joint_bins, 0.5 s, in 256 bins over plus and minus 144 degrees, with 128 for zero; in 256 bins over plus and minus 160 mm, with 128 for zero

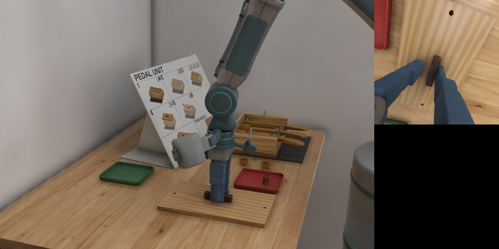R joints -103 43 116 -1 21 10, -79 470 26, 0 1 -100, -100 -7 0, 29. Torso joints 253. Base. Camera -1160 123 561, 89 35 -30, 38 -93 2

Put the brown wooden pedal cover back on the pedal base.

128 128 128 128 128 128 21 128 128 128 128
